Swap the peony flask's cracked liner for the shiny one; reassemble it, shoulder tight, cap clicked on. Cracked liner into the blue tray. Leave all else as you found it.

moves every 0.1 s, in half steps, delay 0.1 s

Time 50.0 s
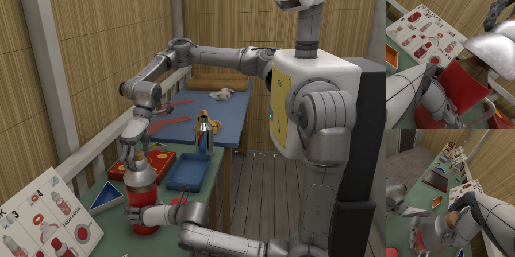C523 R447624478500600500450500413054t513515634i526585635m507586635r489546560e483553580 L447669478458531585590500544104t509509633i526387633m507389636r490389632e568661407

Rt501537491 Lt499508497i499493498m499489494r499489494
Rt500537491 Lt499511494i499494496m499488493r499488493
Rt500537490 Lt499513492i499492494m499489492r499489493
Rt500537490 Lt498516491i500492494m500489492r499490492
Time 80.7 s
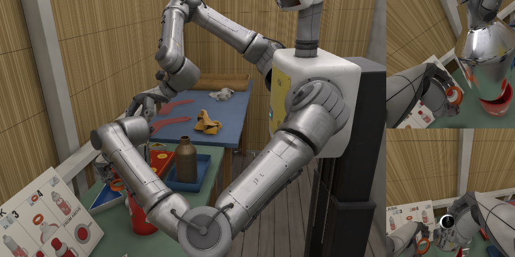C523 R447592478460582458427500569034t514524634i526575635m507574635r489546560e491505552 L434629454505599509590499457045t513482634i526421635m507421635r489453560e500609371

R501536503507500492500t503535488 Lt497487498
R501556503t503535488 Lt497487498
R501572503t503535488 Lt497487498
R503578503500500500500t503535488 Lt497487498
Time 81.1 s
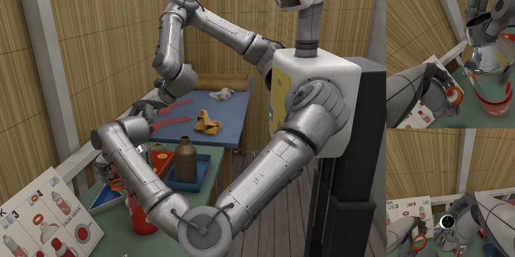C523 R447600478464585461427501569034t514524634i526575635m507574635r489546560e488510549 L434629454505599509590499457045t513482634i526421635m507421635r489453560e500609371

R506576502t503535488e471554473 Lt497487498
R506574502t503535488e475552475 Lt497487498
R503576503t503535488e475558475 Lt497487498
R503576503t503535488 Lt497487498
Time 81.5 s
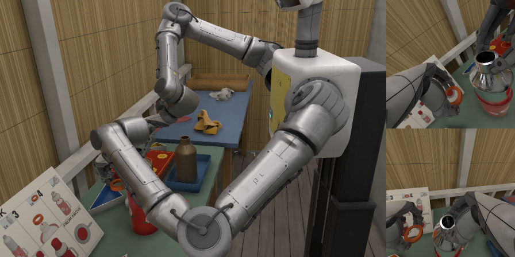C523 R447619478464585461427501569034t514524634i526575635m507574635r489546560e480523543 L434629454505599509590499457045t513482634i526421635m507421635r489453560e500609371

R503568503t503535488 Lt497487498
R503554503t503535488 Lt497487498
R503540503t503535488 Lt497487498
R505528504t503535488 Lt497487498
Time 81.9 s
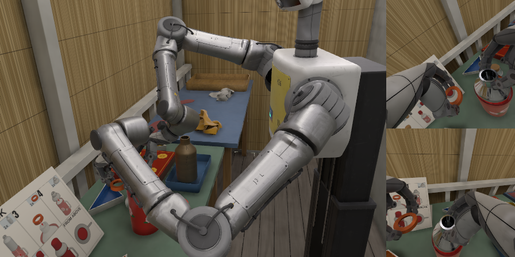C523 R447632478464585461427501569034t514524634i526575635m507574635r489546560e477532540 L434629454505599509590499457045t513482634i526421635m507421635r489453560e500609371

R504518501t503535488 Lt497487498
R504508501t503535488 Lt497487498
Rt503535488 Lt497487498
Rt503535488i497481495 Lt497487498
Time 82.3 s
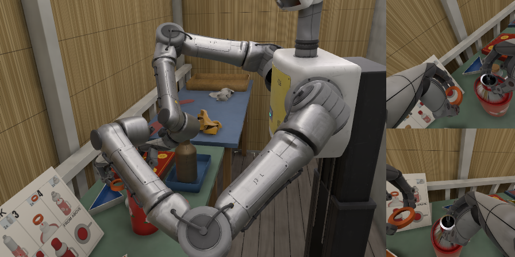C523 R447637478464585461427500569034t514524634i526575635m507574635r489546560e476536539 L434629454505599509590499457045t513482634i526421635m507421635r489453560e500609371

Rt503535488 Lt497487498
R501500503t501520495i498489498m500490497 Lt497487498
R501500503500498500500t500502500i500499500m500499500 Lt497487498
Rt500499500i500501500m500501500 Lt497487498
R504500501500502500500 Lt497487498
Ri500501500m500501500 Lt497487498
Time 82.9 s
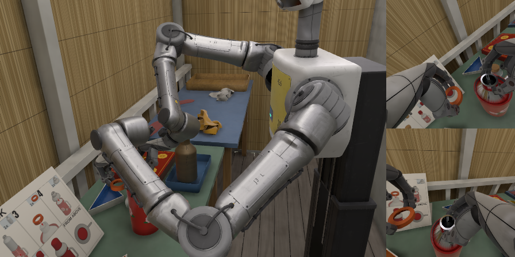C523 R447637478464585461427500569039t514521634i526576636m507576636r489546560e476536539 L434629454505599509590499457045t513482634i526421635m507421635r489453560e500609371

R502498501500500500500t500500499m500501500 Lt497487498m500505499
R501490503t499496500i500504500m500504500 Lt497487498
R501470503t499494500i500508499m500509500r500498505 Lt497487498
R500460506501496498500t499492500i500510499m500510499 Lt497487498
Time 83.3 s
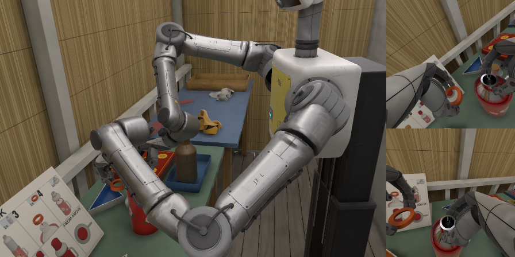C523 R447634478464585461427500569047t513518634i526581636m507581636r489546561e477534540 L434629454505599509590499457045t513482634i526421635m507420636r489453560e500609371

R497468514503486497500t499492500i500510500m500510500r500499506 Lt497487498
R493488527508472494500t499492500i500510500m500509500r500499506 L508496513t497487498
R487512540511456491500t499491500i500510500m500510500r500499505e514478558 L518492535t497487498
R482530549516444491500t498490500i499510500m500510500r500499503e515482562 L528488560t497487498
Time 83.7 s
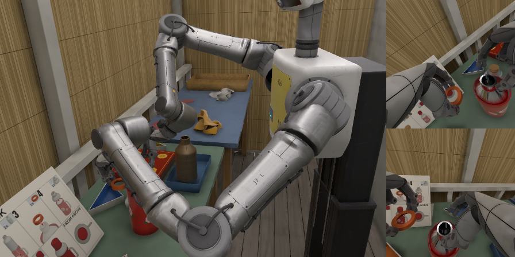C523 R446631482472588461418500558068t512509634i526593635m507593635r489544569e479529546 L435628455505599509590500457045t513482634i526421635m507420636r489453560e500609371

R480538552518438491500t498490500i499509500m500510500e514488553 L539486578t497487498
R480540552522436492500i500506500r500500501e511492542 L545488585t497487498
R482540549523436495500e508496528 L544496578t497487498
R484542547522434499500e504510531 L533506559t497487498
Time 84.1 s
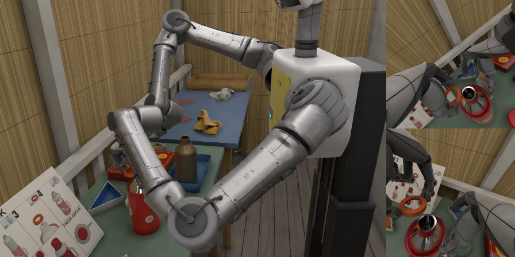C523 R442640492495594466401500516090t510498634i526604636m507604635r489543571e481526556 L443627471505599509590499457045t513482634i526421635m507420636r489453560e495610380

R484544547521436501500e501524534 L520516536t497487498
R484546547522436503500e498530531 L511518518t497487498
R483544545521436507500e494530517 L504510506t497487498
R485544544520436509500e492530506 L504504501t497487498
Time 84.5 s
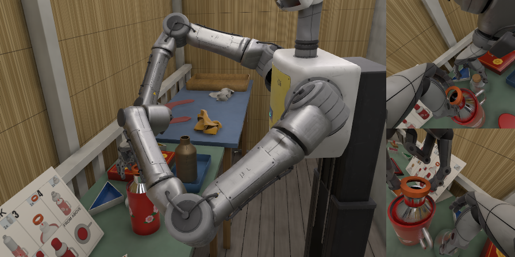C523 R438651504506599485407500464091t510497634i526604636m507604635r489543571e482530564 L446630478505599509590499457045t513482634i526421635m507420636r489453560e494612386

R488546542520436511500e491530497 Lt497487498
R491542539515442511500e490528492 Lt497487498
R492532531511456510500 Lt497487498
R497520520506472508500 Lt497487498
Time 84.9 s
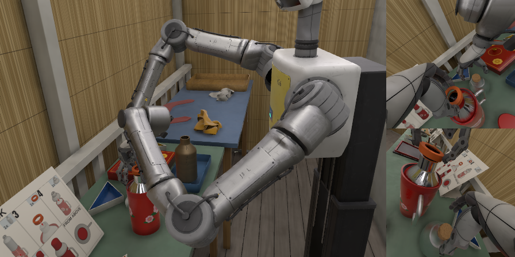C523 R435659512503600498427500432091t510497634i526604636m507604635r489543571e481534564 L446630478505599509590499457045t513482634i526421635m507420636r489453560e494612386

R501510511503484505500 Lt497487498
R501502504 Lt497487498i499506499
Lt497487498
Lt497487498
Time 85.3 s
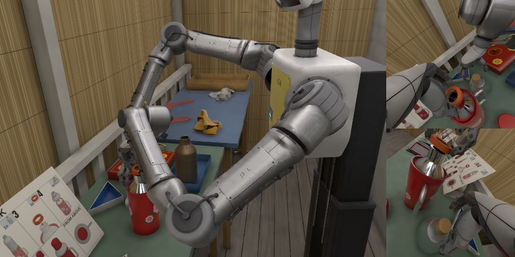C523 R435662514500600500434500425091t510497634i526604636m507604635r489543571e480537565 L446630478505599509590499457045t513482634i525421635m507420636r489453560e494612386

Lt497487498
Lt497487498
Lt497487498
Lt497487498
R503498499 Lt497487498
Lt497487498
Lt497487498
Lt497487498
Lt497487498
L503498499502500501500t497487498
L500500494512500496500t497487498
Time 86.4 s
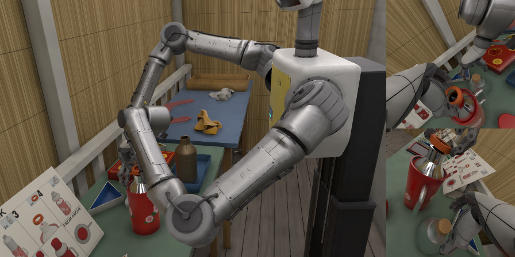C523 R435661514500600500434500425091t510497634i526604636m507604635r489543571e480537564 L446630478505599509590500457045t513482634i525421635m507420636r489453560e494612386

L496502486523500489500t497487498
L495506484525500487500t497487498
L499508489520500492500t497487498
L503508499510500495500t497487498
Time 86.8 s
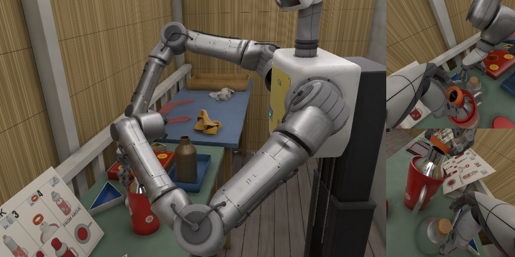C523 R435661513500600500434500425091t510497634i526604636m507604635r489543571e480537564 L446631476512597523590499457045t513482634i525421635m507420636r489453560e498616383

L504504506t497487498
L506502508492500504500t497487498
L506504508482500511500t497487497e484492516
L506506506477500511500t497487497
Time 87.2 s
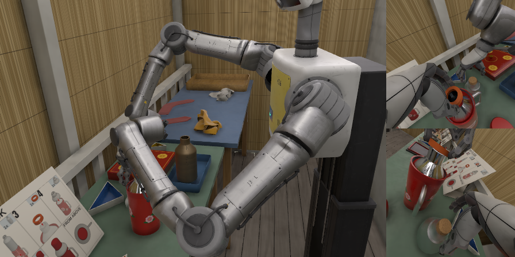C523 R435662514500600500434500425091t510497634i526604636m507604635r489543571e480537564 L446632477511597522590499456045t513482634i525421635m507420636r489453560e499617382

L504510506477500511500t497487498
L503506503485500508500t497487498
Lt497487498
Lt497487498
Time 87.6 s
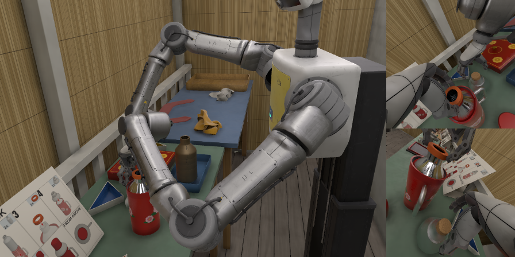C523 R435661514500600500434500425091t510497634i526604636m507604635r489543571e480537564 L446634478505599509590500457045t513482634i525421635m507420636r489453560e496615385

Lt497487498
R503500499i500499500m500499500 Lt498490499i500505500m500505499
R503516499t501504500i500496500m500495500 Lt499496500i500502500m500502500
R503536499i500495500 L502498501500498500500t500501500i499500500m500499500
R502548501t501504500i500496500m500495500 L502500501500500500500i500499500
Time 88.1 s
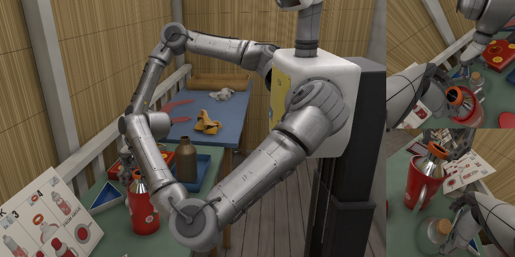C523 R435664513500600500434500425085t510500634i526601636m507601635r489543571e479540565 L446634478505599509590500457046t513483634i526421636m507420636r489453560e496615385

R502546501t501504500i500495500m500495500 L502500501500502500500m500499500
R502540501t501504500i500495500m500495500 Lt500501500i500499500m500499500
R503534499t501504500i500495500m500495500 L503494499500498500500t500502500i500497500m500497500
R503520499t501504500i500495500m500495500 L504476499502496501500t499506500i500492500m500492500r500501503
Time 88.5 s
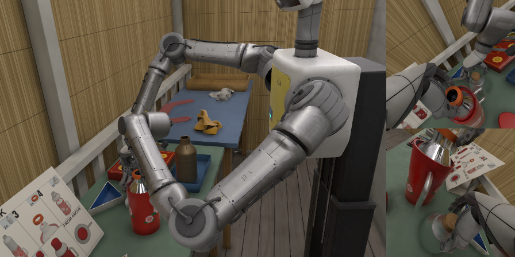C523 R435674513500600500434500425074t511505634i526595635m507595635r489543571e478549565 L446634478505599509590500456049t513484634i526419636m507419636r489453560e495614385

Rt501504500i500495500m500495500 L503456497505496497500t499508500i500490500m500490500r500501505
Rt501504500i500495500m500495500 L510448482517488493500t498509500i500489500m500489500r500501506e506500487
Rt501504500i500495500m500495500 L516450463529476489500t498510500i500489500m499489500r500501506e529520470
Rt501505500i500495500m500495500 L526472448536468487500t498510500i500489500m499489500r500502505e555542455
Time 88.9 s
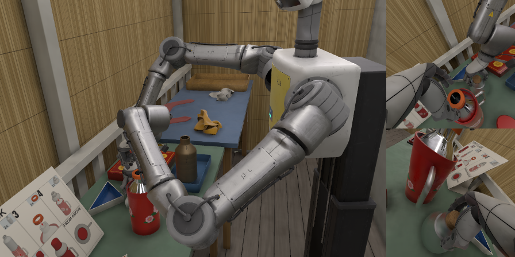C523 R435676513500600500434500425062t512510634i526589636m507588635r489543571e478550566 L447626476507598518593500463071t511494634i526406636m507406636r489455566e497614382

R503498499t501505500i500495500m500495500 L530496441540468488500t498510500i500489500m500490500r500502504
Rt500500501i500495500m500500499 L529528444541468491500t498510499i500490499m500490499
Rt501511499i499495499m500495498r500500499 L523550455540468492500t499507499m500490499
Rt502526496i499490498m499488497r500500497 L520564467542466495500i500496500e624588482
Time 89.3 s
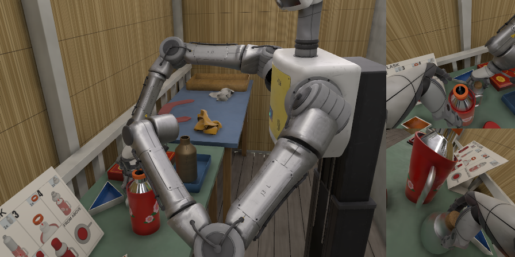C523 R435675513500600500434500425058t512511634i526584636m507586635r489543571e478551566 L453627466507588547599500486099t509507633i526392635m507392635r489457571e516628372

Rt503539491i498484497m499483496 L516570476543466498500t500502500i500497500m500497500e633590500
Rt503536492i498483497r500500497 L515574482542466501500i500498500e638584515
Rt503537491i498480496m500480495r500500497 L513574485540466505500e638574527
Rt503536491r500500497 L512576489542466508500e638568540
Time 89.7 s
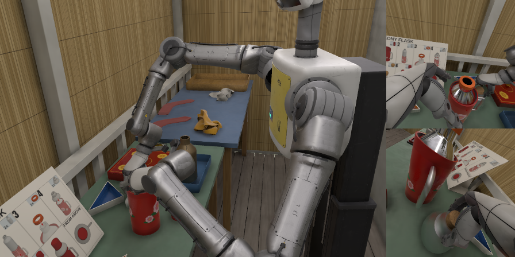C523 R435675513500600500434500425055t513514634i526585635m506585635r489543567e478551566 L455640461493570571600500510104t509510633i526388635m507387635r489457571e545645374

Rt503537491r500501497 L511576491544466508500e634558553
Rt503537491i498481497r500501497 L511576493540466511500e625546561
Rt503537491r500501497 L511574497538468513500e609534564
Rt503537491m499481495r500501497 L510560501530474512500e577524553
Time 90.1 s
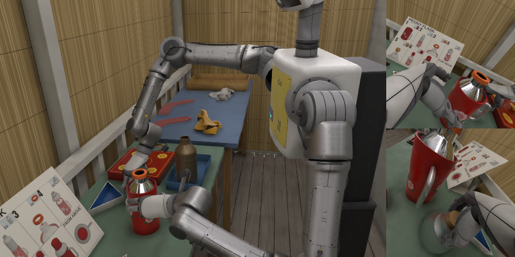C523 R435675513500600500434500425054t513514634i526584635m507585635r489544564e478551566 L455653460474548584595500530104t509510633i526388635m507387635r489457571e565653381

Rt503537491 L506542500520480509500
Rt503537491r500501498 L504522499513488506500
Rt503537491r500501499 L502510501
Rt503537491 L502504501502498501500
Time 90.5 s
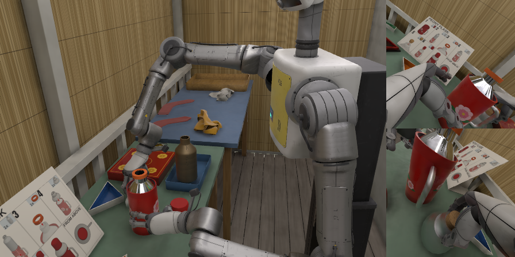C523 R435675513500600500434500425054t513514634i526584635m507585635r489546560e478551566 L456662460459532585590500543104t509510633i526388635m507387635r489457571e577656389

Rt503537491r500501500
Rt502537491
Rt502537491
Rt502537491 L502498501
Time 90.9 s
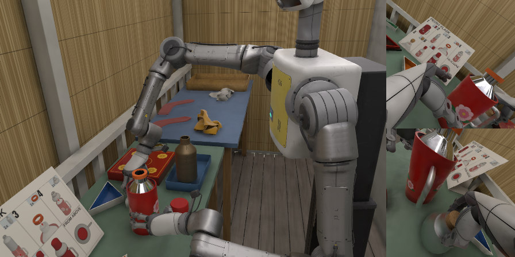C523 R435675513500600500434500425054t513514634i526584635m507585635r489547560e478551566 L456662460458531585590500544104t509510633i526388635m507387635r489457571e577656389

Rt502537491 Lt500503499i500495498m500498499r500500501
Rt502537491 Lt499512495i500485492m500490495r499498514
Rt502537491 Lt498521488i499478486m500483489r498475541
Rt502537491 Lt498523485i499475481m500477483r497428545
Rt502537491 Lt499516488i499484485m500480483r500414522
Rt502537491 Li500491490r502430492
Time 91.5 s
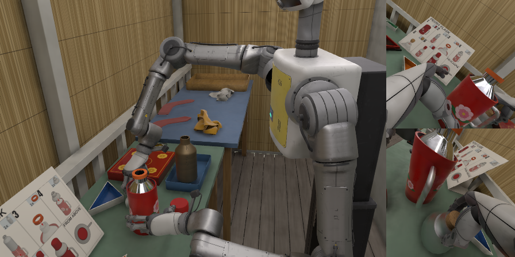C523 R435675513500600500434500425054t513514634i526584635m507585635r489547560e478551566 L456662460458531585590500544104t506532621i525363619m507365620r486407623e577656389

Rt502537491 Lt500504496i500497495
Rt502537491 Lr501488492
R502496501t502537491 L501500503i500503503m500502502r500500501
R502478501t502537491i498481496 L494504517t500497502i500504505m500505505r500504505
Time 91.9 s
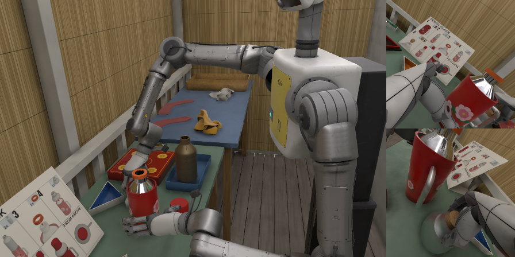C523 R435675513500600500434500425054t513514634i526584635m507585635r489547560e478551566 L456662460458531585590500544104t506539615i525358612m507357613r489358609e577656390

R502452501t502537491 L484510537i500505505m500505505
R503426499t502537491 L476514553t500496503i500506505m500506505r500505505
R503408499t502537491 L474518559t501495503i500506505m500506505r500506505
R504396495t502537491 L476516553t500495504i500505505m500505505r500506505
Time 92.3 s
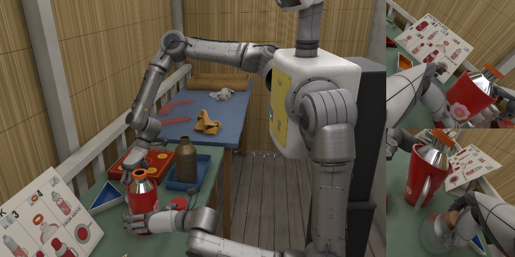C523 R434664513500600499434499425054t513514634i526584635m507585635r489547560e480538565 L452665468459531585590500544104t506535618i525365619m507364619r489364615e572659398

R505392491t502537491 L481512544t500496505i500505504m500505504r500506504
R506392487503502499500t502537491 L486510535t500496505i500506504m500505504r500505504
R508392484t501537491 L488510530t500495504i500506504m500506504r500505504
R510392476t501537491 L492504518t500496503i500505504m500505504r500504504
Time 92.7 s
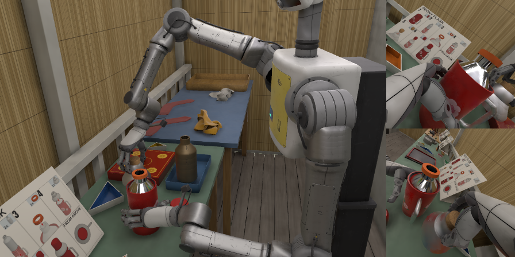C523 R435645512499600500434499425054t513514634i526584635m507585635r489547560e484521560 L448668476458531585590500544104t506530623i525371624m507370624r489370620e569660404

R512396470t501537491 Lt500497501i500504503m500505503r500505504
R513400462500502500500t501537491 Lt500498500i500505503m500505503r500506504
R517406451t501537491 L503498499t500498500i500505503m500505503r500506504
R522418440t501537491m500482496 Lt501495501i500504503m500504503r500506503
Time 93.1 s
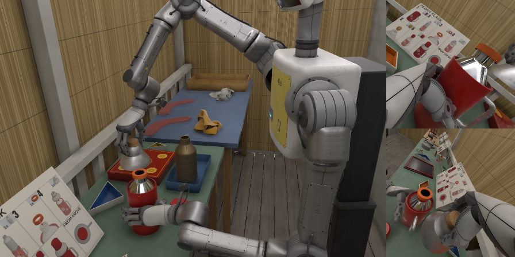C523 R437624506499600500433499426054t513514634i526584635m507585635r489547560e493502549 L446669479458531585590500544104t507525626i524378629m507377629r489377626e567660407

R526434429501500498500t501537491 Lt501495502i500504503m500504503r500506503
R527460418t501537490 Lt501495502i500505503m500505503r500506503
R529486415t501537491 Lt501495503i500507504m500505503r500505502
R526510422500502500500t501537491 Lt501495503i500501500m500505502r500505501
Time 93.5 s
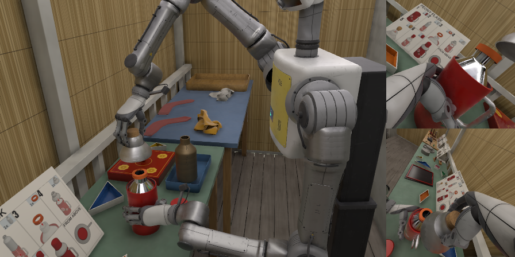C523 R443610489500600500432500426054t513514634i526584635m507585636r489547560e502490529 L446669479458531585590500544104t508518628i524383633m507384634r489386631e567660407

R523528436t501537491 Lt501495503m500505501r500504500
R517546461t501537491 Lt501495503i500498499m500505501r500506500
R510558484t501537491 Lt500499500m500505501r500506500
R503556499t501537491 Lt500499500m500505500r500506500
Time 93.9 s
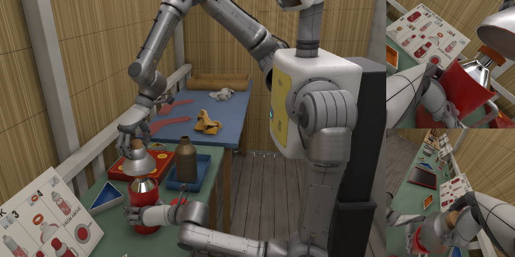C523 R446618477500600501432500427054t513514634i526584635m507585636r489547560e496496526 L447669478458531585590500544104t508516631i524385634m507390635r489393631e567660407

R501546503t501537491 Lm500504500r500506500
R502526501t501537491 Lm500504500r500506500
R504510501t501537491 Lm500505500r500500501
Rt501537491
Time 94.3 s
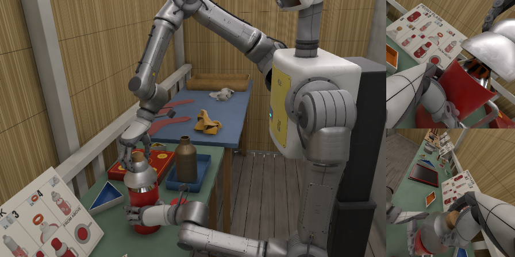C523 R446626477500600500432500427054t513514634i526584635m507585636r489547560e491502530 L446669479458531585590500544104t508515631i524386634m507396636r489397631e567660407

Rt501537491 Lt500493502i500504502m500501500r500501500
Rt501537491 Lt500479504i500512503m500504500r500503500
Rt501537491 Lt501466504i500519504m500510500r500505500
Rt501537491 Lt500463503i499519504m500514500r500508501
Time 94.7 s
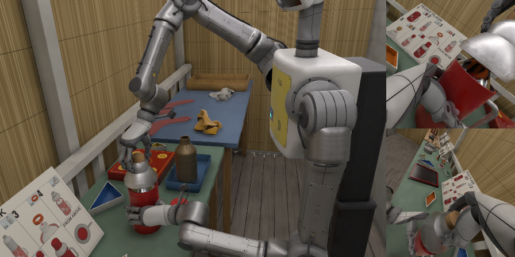C523 R446626477500600500432500427054t513514634i526584635m507585636r489547560e491503531 L447669479458531585590500544101t509510632i524391636m507395635r489395631e567660407

Rt501537491 Lt500465502m500515499r500509501
R502504501t501537491 Lt500465502
R502514501502500501500t501537491 Lt500465502i499520504m499514499
R502522501t501537491 Lt499465502
